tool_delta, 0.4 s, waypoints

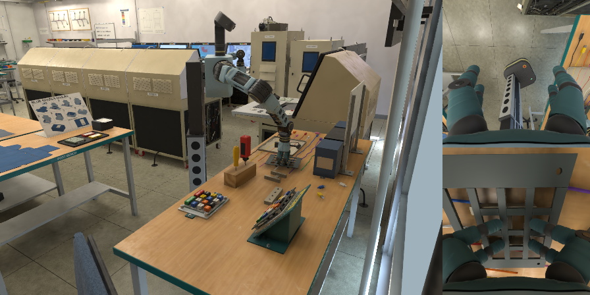R 344 688 1589, 0 100 0, -37 0 -93, 35, tips 19 -26 110, 19 26 110, -19 26 110, -19 -26 110. L 141 353 2360, 0 100 0, 87 0 -50, 112, tips 19 66 131, 19 -66 131, -19 -66 131, -19 66 131. Base. Camera 703, 0 35 94, 100 1 0

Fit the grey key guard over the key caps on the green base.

R500501500500500500495t500506499i500500500m500500500r500504499 L499500500 B500500500
